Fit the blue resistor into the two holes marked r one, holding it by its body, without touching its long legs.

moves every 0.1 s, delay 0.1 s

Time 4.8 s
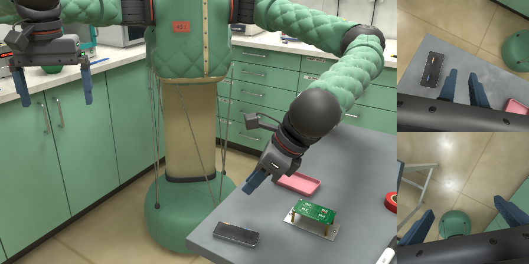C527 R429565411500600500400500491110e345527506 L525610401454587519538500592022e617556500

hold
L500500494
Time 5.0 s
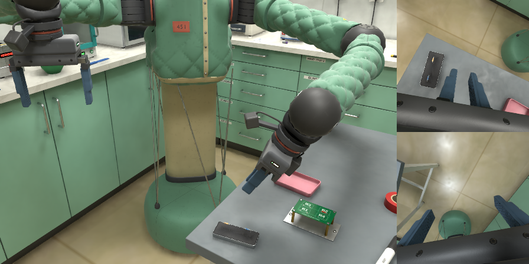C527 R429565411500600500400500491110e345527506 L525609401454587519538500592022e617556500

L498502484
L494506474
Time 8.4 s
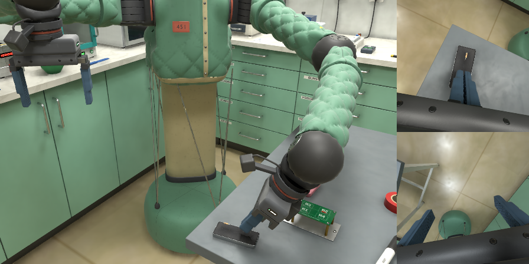C527 R429565411500600500400500491110e345527506 L522622383454587520539499592002e594561491

L500489501
L501481502
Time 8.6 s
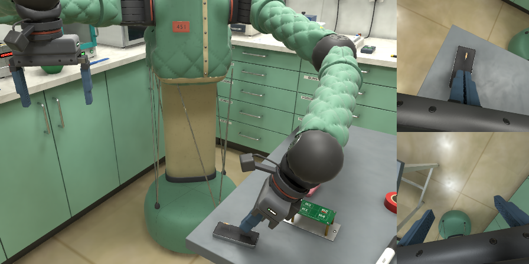C527 R429565411500600500400500491110e345527506 L521620383454587519539500592002e594560491

L501476502
L501477502
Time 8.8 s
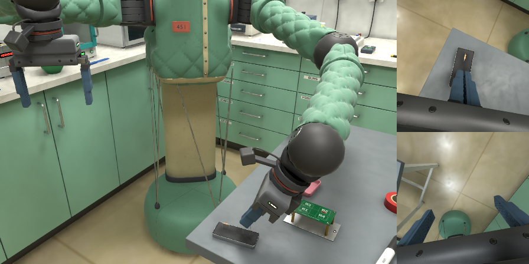C527 R429565411500600500400500491110e345527506 L522616383454587519539500592002e595558491

L500482502
L501489501
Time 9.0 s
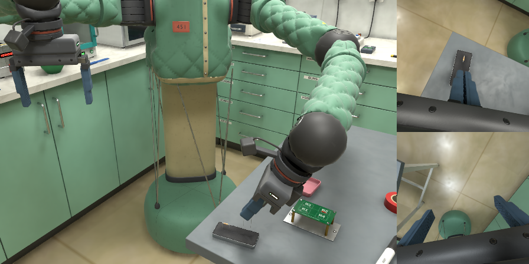C527 R429565411500600500400500491110e345527506 L521612384454587519539500592002e595557491

L501494501
hold
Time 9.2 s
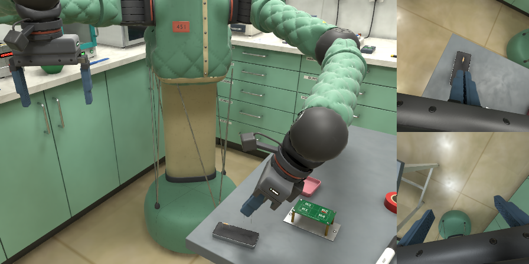C527 R429565411500600500400500491110e345527506 L521611383454587519539500592002e595556491

hold
hold
L509497505500501500500e490499496
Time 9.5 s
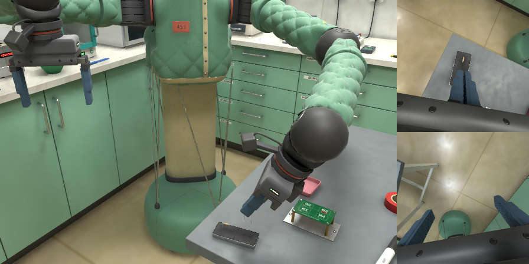C527 R429565411500600500400500491110e345527506 L522611383454587519539500592002e595556491

L520496509501503500500
L534494513501506500500
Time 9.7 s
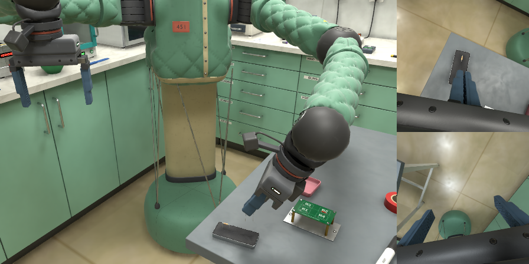C527 R429565411500600500400500491110e345527506 L525610385455587521541500591002e598555492

L542496517501508500500
L546497519501508500500
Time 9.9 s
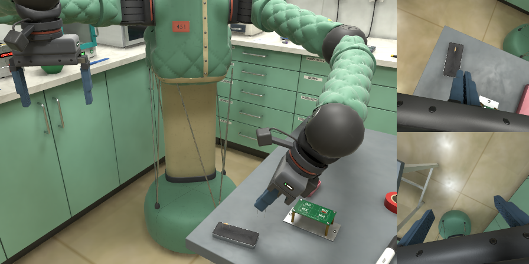C527 R429565411500600500400500491110e345527506 L533610388456587523546499589002e604555494

L545498519502508500500e512502505
L540499516501508500500e509500505
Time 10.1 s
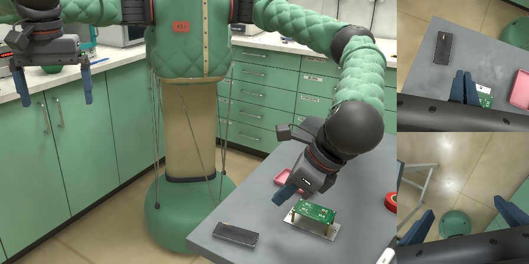C527 R429565411500600500400500491110e345527506 L542610392457586527551498586002e610555497

L533499513501506499500
L524502511501504499500
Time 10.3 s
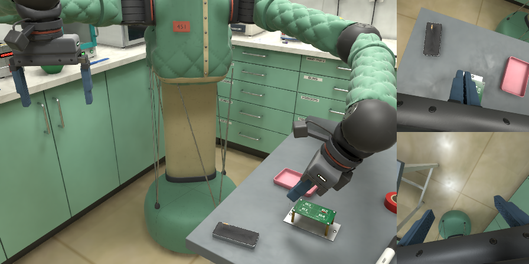C527 R429565411500600500400500491110e345527506 L550610394459586529555498584002e614554499

L514503507501503500500
L507502504
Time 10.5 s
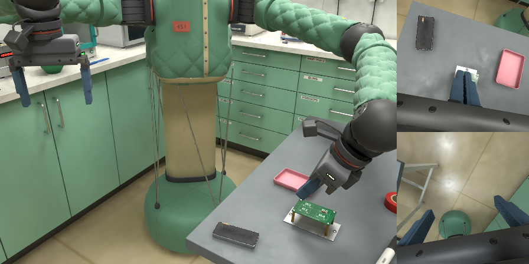C527 R429565411500600500400500491110e345527506 L552611395460586531556497583002e616555500

R500498501
hold
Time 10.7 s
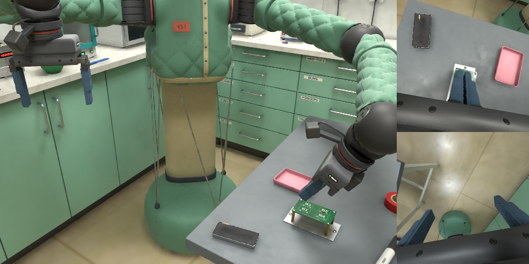C527 R429565411500600500400500491110e345527506 L553611395460586531557497582002e616555500

hold
R501498502 L501499501
L501499501
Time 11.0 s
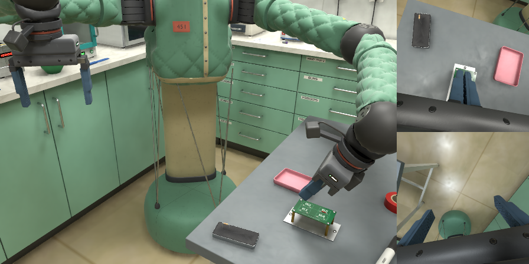C527 R429565411500600500400500491110e345527506 L553611395460586531557497582002e616555500

hold
hold
L501501501
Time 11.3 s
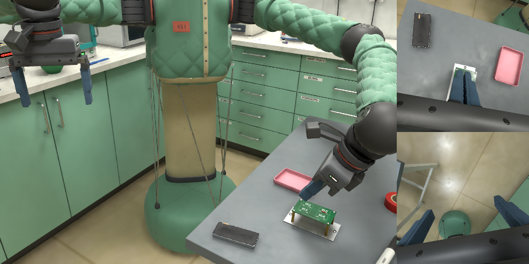C527 R429565411500600500400500491110e345527506 L553611395460586531557497582002e616555500

L501503500500501499500
L500503500
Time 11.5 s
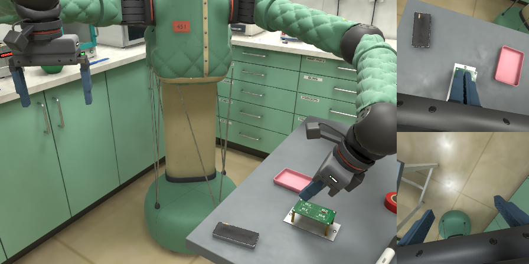C527 R429565411500600500400500491110e345527506 L553612395460586531557497582002e615556500

L500502500
L500501501499500500500
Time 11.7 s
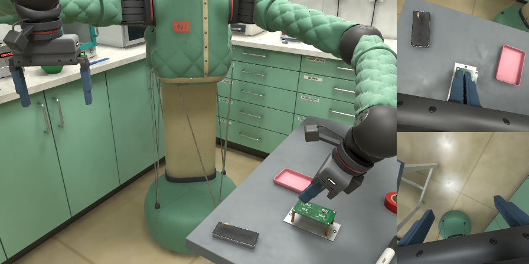C527 R429565411500600500400500491110e345527506 L553613395461587532558496582002e614556499

hold
L501498502
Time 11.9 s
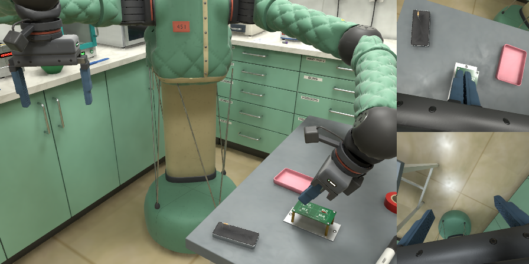C527 R429565411500600500400500491110e345527506 L553613395461587531558497582002e615556499

hold
hold
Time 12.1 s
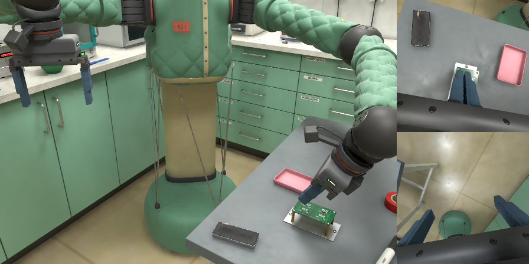C527 R429565411500600500400500491110e345527506 L553613395461587531558497582002e615556499

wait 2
L500499502
L500500502
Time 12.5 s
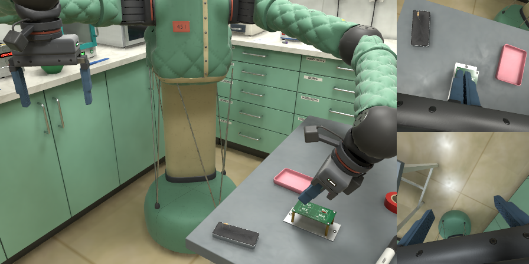C527 R429565411500600500400500491110e345527506 L553613395461587531558497582002e615556499

hold
L501500501
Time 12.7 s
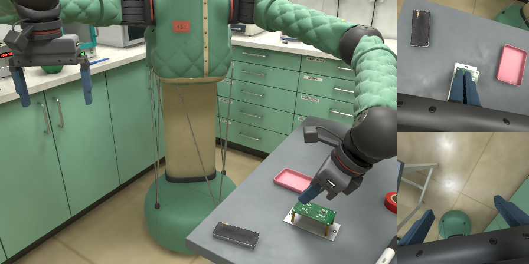C527 R429565411500600500400500491110e345527506 L553614395461587531558497582002e615556499

hold
L501499502
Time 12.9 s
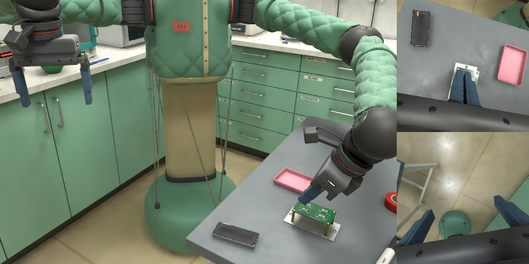C527 R429565411500600500400500491110e345527506 L553614395461587531558497582002e615556499

L500499502
hold
hold
L501499501
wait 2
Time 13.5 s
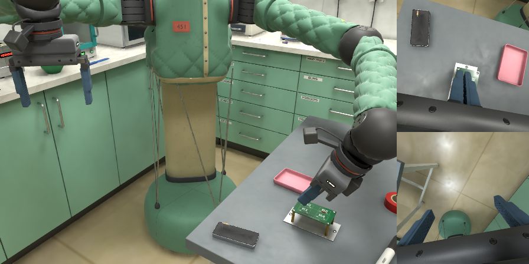C527 R429565411500600500400500491110e345527506 L553614395461587531558497582002e615556499

hold
hold
L501499502
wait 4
L501500501
L501501501
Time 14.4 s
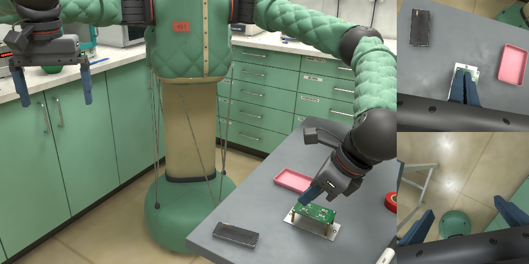C527 R429565411500600500400500491110e345527506 L553614395461587531558497582002e615557499

L501502502
L501503502
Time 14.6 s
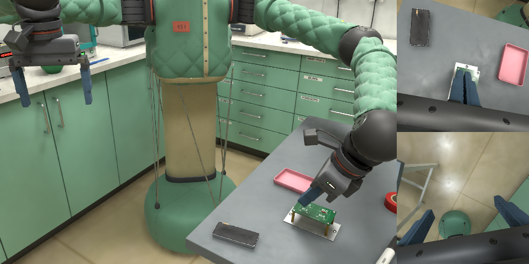C527 R429565411500600500400500491110e345527506 L553615395461587531558497582002e615557499

L501504501
L500504501
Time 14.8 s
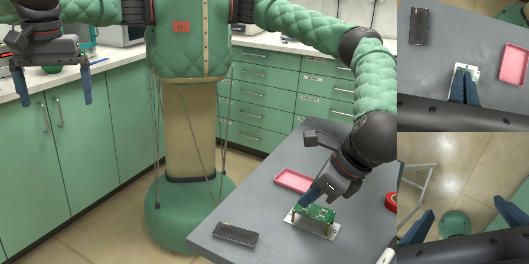C527 R429565411500600500400500491110e345527506 L553616395461587531558497582002e615557500

L500505501
L501505502
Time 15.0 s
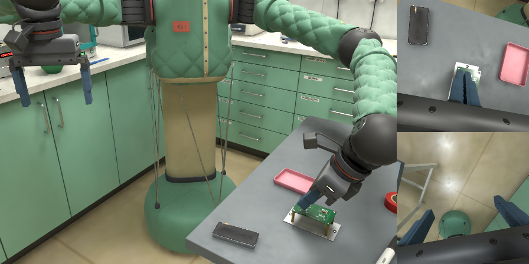C527 R429565411500600500400500491110e345527506 L553617395461587531558497582002e614558499

L501505502
L501504502
